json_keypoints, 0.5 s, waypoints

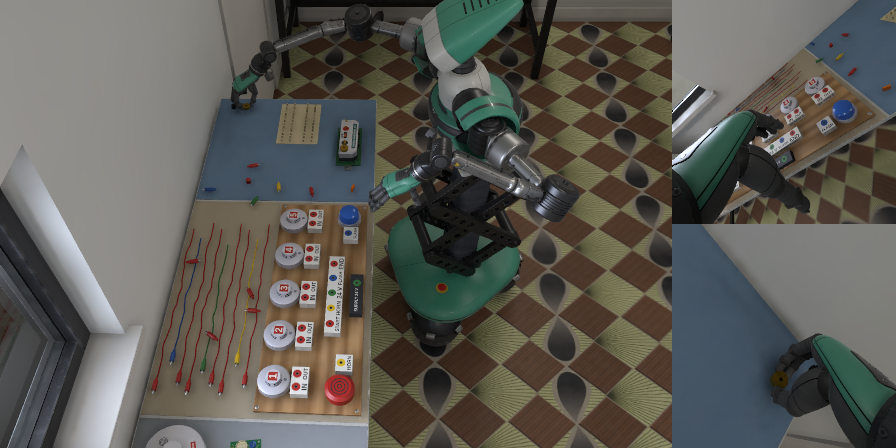R 699 -404 17, 0 -1 -100, 100 6 0, 18, tips 15 31 123, 24 65 125, 6 64 125, -10 40 63, -21 39 57. L 359 375 245, 0 0 -100, -97 26 0, 96, tips 15 12 123, 21 -106 124, 4 -106 125, -13 -107 122, -28 -104 102. Base. Camera 708 1504 1563, -10 -63 -77, -98 20 -4
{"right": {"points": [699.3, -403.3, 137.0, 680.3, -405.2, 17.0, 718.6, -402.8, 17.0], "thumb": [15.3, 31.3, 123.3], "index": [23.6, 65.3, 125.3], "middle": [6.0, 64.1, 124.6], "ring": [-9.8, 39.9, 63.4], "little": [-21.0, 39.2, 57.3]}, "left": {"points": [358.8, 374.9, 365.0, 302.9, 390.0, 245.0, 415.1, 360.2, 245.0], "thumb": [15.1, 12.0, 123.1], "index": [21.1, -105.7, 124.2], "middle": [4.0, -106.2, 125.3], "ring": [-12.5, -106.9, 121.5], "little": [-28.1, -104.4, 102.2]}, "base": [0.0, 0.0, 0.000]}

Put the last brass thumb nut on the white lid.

{"right": {"points": [699.7, -403.2, 151.7, 688.1, -404.7, 31.6, 711.5, -403.2, 31.7], "thumb": [16.8, 43.8, 119.1], "index": [22.7, 56.0, 123.1], "middle": [6.1, 56.0, 121.7], "ring": [-9.8, 40.1, 58.7], "little": [-20.9, 40.2, 53.6]}, "left": {"points": [358.6, 375.1, 365.0, 302.7, 390.2, 244.9, 414.9, 360.5, 245.1]}, "base": [0.1, 0.0, 0.000]}
